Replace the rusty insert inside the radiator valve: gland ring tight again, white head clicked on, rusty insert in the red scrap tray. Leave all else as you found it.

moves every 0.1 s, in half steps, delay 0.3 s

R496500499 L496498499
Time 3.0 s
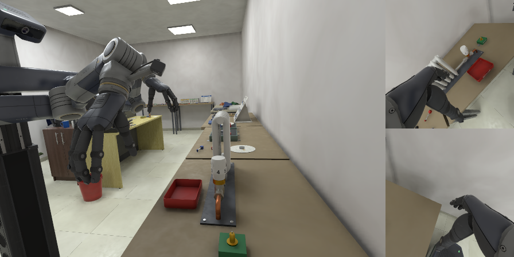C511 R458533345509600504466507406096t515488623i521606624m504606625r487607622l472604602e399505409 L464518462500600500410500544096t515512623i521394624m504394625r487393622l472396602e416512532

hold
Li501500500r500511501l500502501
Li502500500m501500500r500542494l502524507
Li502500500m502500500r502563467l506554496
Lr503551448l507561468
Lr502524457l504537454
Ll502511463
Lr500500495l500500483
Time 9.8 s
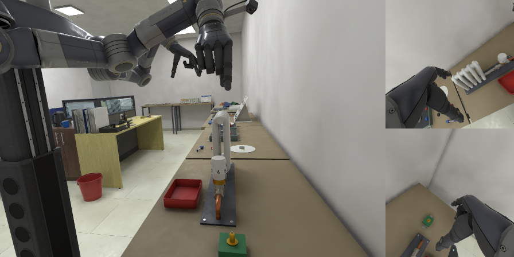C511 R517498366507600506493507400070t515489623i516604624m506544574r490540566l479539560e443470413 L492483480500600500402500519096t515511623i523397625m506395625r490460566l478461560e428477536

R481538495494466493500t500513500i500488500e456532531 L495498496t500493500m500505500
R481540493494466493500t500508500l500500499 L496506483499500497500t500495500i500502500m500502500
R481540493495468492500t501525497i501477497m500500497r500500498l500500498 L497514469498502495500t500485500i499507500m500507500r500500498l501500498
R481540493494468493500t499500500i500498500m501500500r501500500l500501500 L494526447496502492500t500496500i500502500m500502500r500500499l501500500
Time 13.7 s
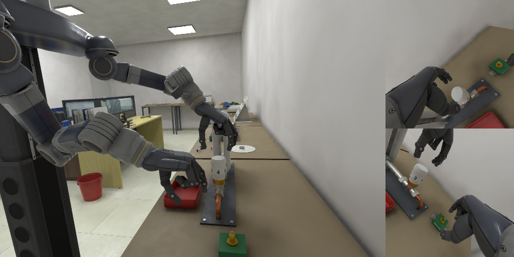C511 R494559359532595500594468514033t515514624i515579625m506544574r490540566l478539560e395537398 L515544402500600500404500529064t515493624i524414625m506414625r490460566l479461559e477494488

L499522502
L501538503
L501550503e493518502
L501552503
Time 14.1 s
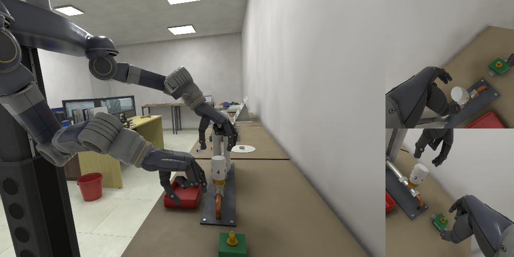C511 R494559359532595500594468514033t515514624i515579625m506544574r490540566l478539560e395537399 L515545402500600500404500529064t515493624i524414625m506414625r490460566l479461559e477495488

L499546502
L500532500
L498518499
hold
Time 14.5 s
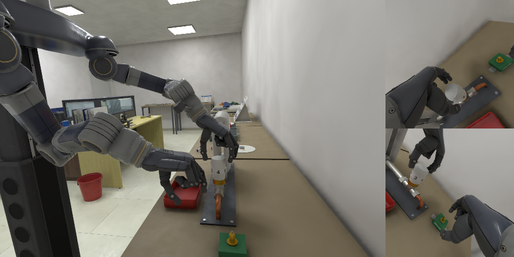C511 R494559359532595500594468514033t515514624i515579625m506544574r490540566l478539560e395537399 L516555402500600500404500529064t515493624i524414625m506414625r490460566l479461559e476499488

hold
hold
L498500499t500491500i500508500m500508500
L498502499t500487500i500512500m500512500
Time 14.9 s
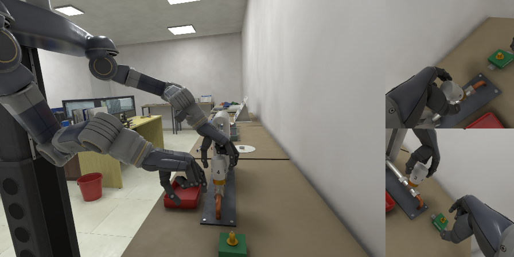C511 R494559359532595500594468514033t515514624i515579625m506544574r490540566l478539560e395537399 L516560403500600500404500529064t515493624i524414625m506414625r490460566l479461559e475502488

Lt500488500i500512500m500512500
Lt500489500i500511500m501511500
Lt500493499i499504499m500503499r500500499
Lt502472492i498514496m500512495r500500497l500500498
Lt505454481i497523493m499521491l501500497
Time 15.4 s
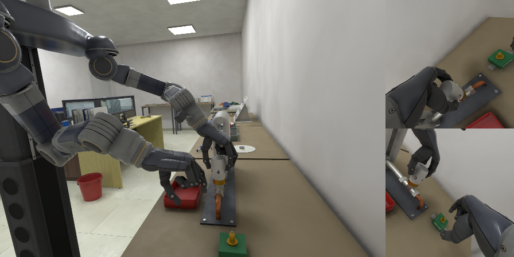C511 R494559359532595500594468514033t515514624i515579625m506544574r490540566l478539560e395537399 L516560402500600500404500529044t515483624i524423626m506424625r490460566l479461559e474502488

Lt506450477i497527492m499524490r500500497
L498496499t507449475i497530491m499528489r500500497l501499497
L498494499r500500497
L500488500r500500497l500500498
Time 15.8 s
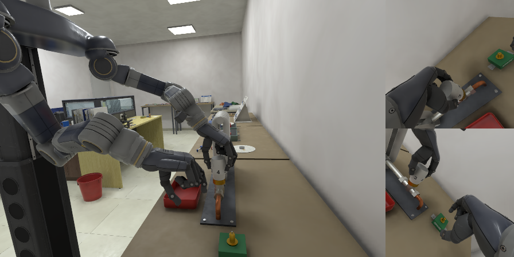C511 R494559359532595500594468514033t515514624i515579625m506544574r490540566l478539560e395537399 L516560402500600500404500529040t515480624i524425625m506425625r490460564l479461558e474502488

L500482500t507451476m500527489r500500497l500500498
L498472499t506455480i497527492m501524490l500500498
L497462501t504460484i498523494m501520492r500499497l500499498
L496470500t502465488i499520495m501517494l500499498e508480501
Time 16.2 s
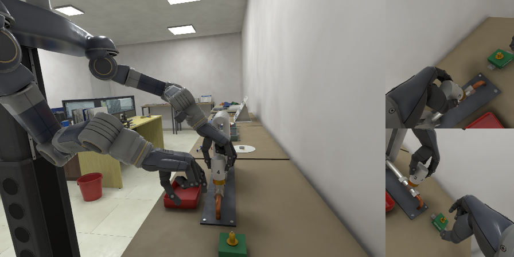C511 R494559359532595500594468514033t515514624i515579625m506544574r490540566l478539560e395537399 L516560402500600500404500529039t515479624i524425625m505426625r490460561l479460555e475502488

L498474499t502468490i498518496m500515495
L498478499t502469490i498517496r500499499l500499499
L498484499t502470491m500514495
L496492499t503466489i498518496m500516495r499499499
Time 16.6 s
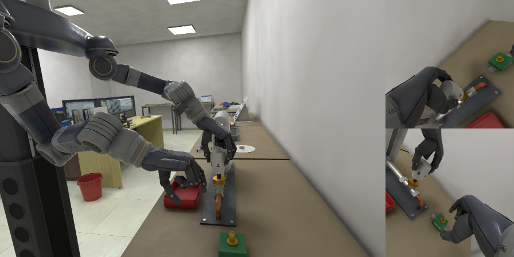C511 R494559359532595500594468514033t515514624i515579625m506544574r490540566l478539560e395537399 L516554403500600500404500529039t515481624i524426625m506426625r490459557l478459552e476499488

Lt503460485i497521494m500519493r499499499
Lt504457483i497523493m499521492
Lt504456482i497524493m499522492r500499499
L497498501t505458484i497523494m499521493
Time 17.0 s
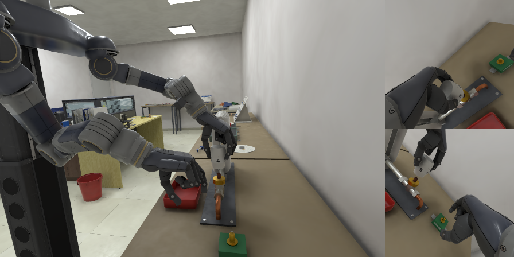C511 R494559359532595500594468514033t515514624i515579625m506544574r490540566l478539560e395537399 L516551403500600500404500529040t515481624i525426625m506426625r490458556l478459551e476498488

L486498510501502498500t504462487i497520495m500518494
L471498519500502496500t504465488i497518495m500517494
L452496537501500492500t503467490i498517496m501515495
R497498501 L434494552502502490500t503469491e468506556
